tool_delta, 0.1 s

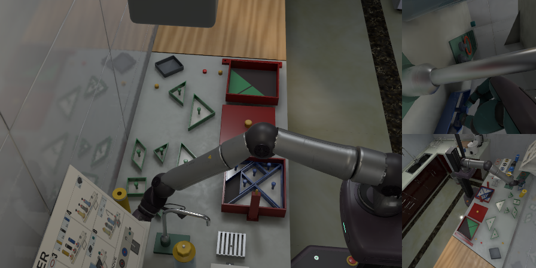R -245 1320 660, -60 80 -4, -13 -14 -98, 2, tips 16 35 125, 16 60 125, 7 44 67, -10 40 59, -21 40 54. Base. Camera 1363, 0 76 65, 100 0 0

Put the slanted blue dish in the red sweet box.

R473488470499500500498t500509497i501491497m500500498r500501498l500501499 B500500500
